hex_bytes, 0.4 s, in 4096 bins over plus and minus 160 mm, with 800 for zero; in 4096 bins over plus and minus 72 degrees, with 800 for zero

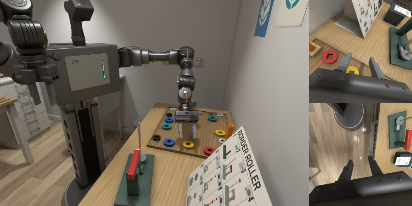R -363 224 527, 0 100 0, 100 0 -7, 45. L 161 462 680, 0 69 -73, -100 0 -1, 53. Camera 1377, 0 40 92, 100 -1 0

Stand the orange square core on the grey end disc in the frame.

8038027FF8008008009807D93776FB75F80A8978E9
